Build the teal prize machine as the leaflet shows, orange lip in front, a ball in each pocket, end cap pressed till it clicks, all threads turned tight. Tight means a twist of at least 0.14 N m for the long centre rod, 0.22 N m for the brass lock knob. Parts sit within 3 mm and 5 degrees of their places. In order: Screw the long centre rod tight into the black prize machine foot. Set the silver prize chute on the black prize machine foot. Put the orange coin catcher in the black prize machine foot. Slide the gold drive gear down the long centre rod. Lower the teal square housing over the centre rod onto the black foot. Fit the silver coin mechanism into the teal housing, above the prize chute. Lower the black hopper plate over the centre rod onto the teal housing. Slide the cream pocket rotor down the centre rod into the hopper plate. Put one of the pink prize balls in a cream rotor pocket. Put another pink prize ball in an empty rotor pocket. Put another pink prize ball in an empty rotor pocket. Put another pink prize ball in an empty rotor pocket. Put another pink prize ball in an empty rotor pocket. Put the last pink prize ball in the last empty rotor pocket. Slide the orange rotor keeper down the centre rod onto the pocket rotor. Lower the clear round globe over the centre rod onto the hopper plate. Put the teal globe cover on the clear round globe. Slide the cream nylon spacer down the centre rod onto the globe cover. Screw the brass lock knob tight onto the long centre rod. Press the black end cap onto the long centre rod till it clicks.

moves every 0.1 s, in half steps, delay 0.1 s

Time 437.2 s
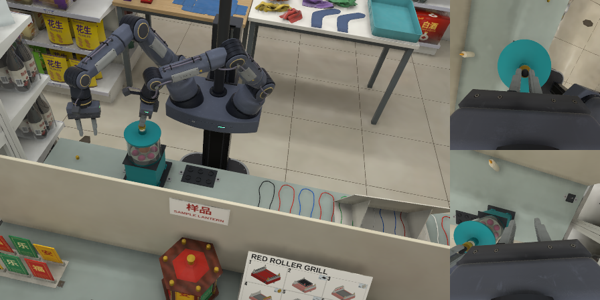C547 R394771511504598480401501484040e431702590 L439779539474597498492500600015e527707566

hold
hold
hold
hold
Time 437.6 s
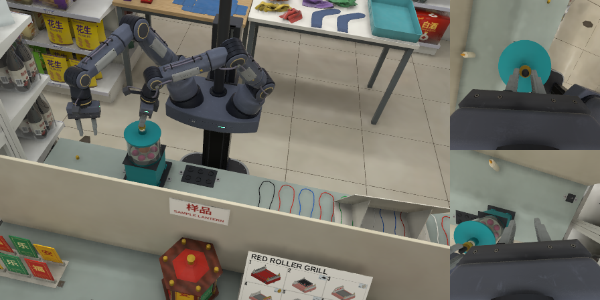C547 R394771511504598480401501484040e431702590 L439778539474596498492500600030e527706566

hold
hold
hold
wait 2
R507510523499500502530 L507476503
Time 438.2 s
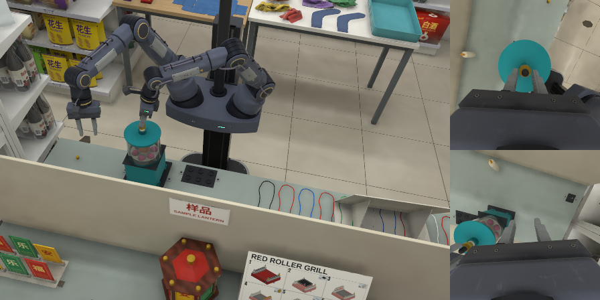C547 R394771511504598480401501484040e431702590 L439778539474596498492500600030e527706566

R512526547 L516454503500498500540
R517540571 L527446503498490499500
R520552585 L540452502499482497500
R522558595 L569466502501474498500
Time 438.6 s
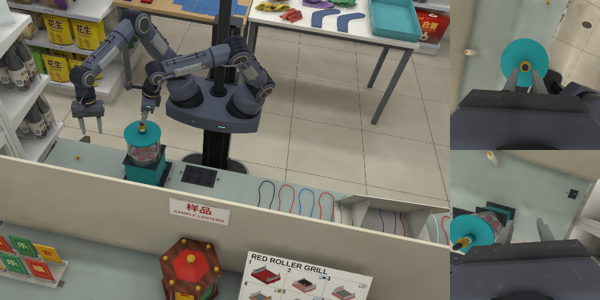C547 R396778522503598479401500484064e432697601 L443770539474597496487501599036e532702569

R521560597 L597484499501466498500
R522558595 L610496498501464498500
R522558595 L614502500501464498500
R521556592 L613504501501464498500
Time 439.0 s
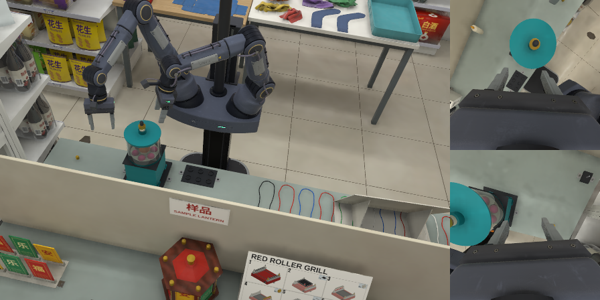C547 R400792543503598479401500484070e433693614 L463767538477597491463500593070e549693576

R519554587 L611506501502464496500
R514540567 L611506501502464496500
R510526546 L613506501502462496500
R507512523 L613508501502462496500
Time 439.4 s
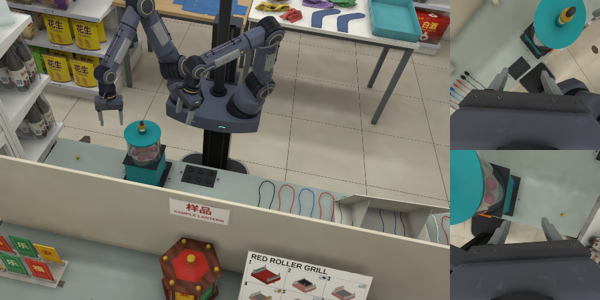C547 R403802559503598479401500484070e433692620 L487768539482597486440500580070e566689584

R504504511 L614508500501464498500
L611508501503464499500
L606506503503466499500
L582504503502474496500
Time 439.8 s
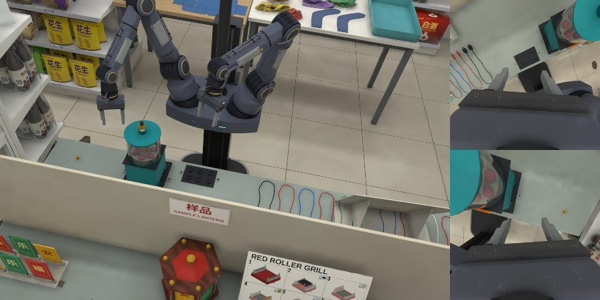C547 R404803561503598480401500484070e433692621 L511770538487598483420499560070e581689593

L556502503501482498500
L528502501
hold
L501498503501500498500
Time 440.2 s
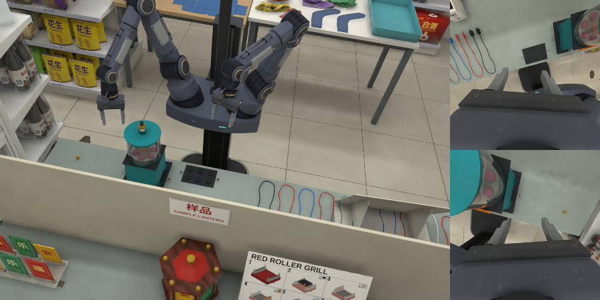C547 R404803561503598480401500484070e433692621 L521771538489598482414500551070e585689596

hold
hold
hold
hold
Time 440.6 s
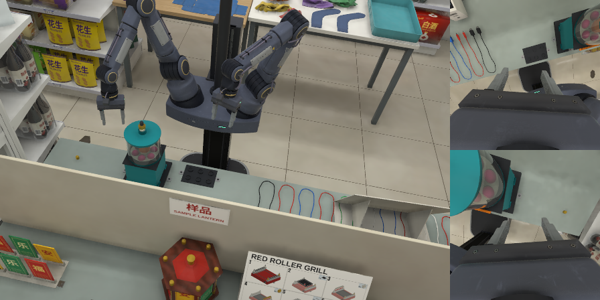C547 R404803561503598480401500484070e433692621 L521771539490598483414500551070e585689595

hold
hold
hold
hold
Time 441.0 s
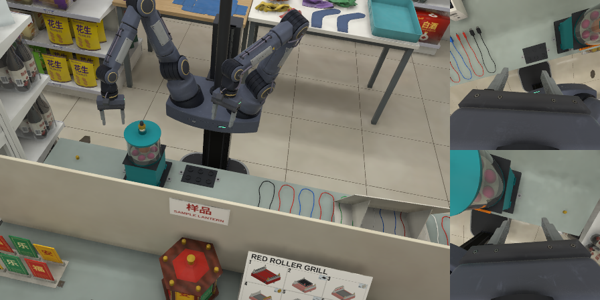C547 R404803561503598480401500484070e433692621 L521771539490598483414500551070e585689595

hold
hold
hold
hold
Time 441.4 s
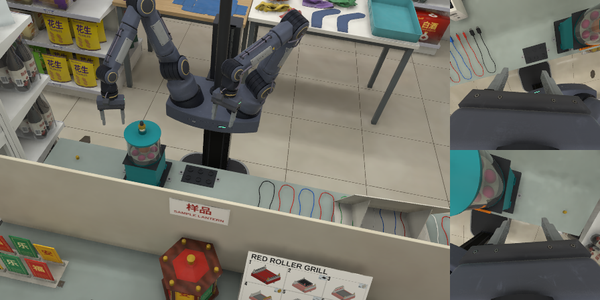C547 R404803561503598480401500484070e433692621 L521771539490598483414500551070e585689595

done
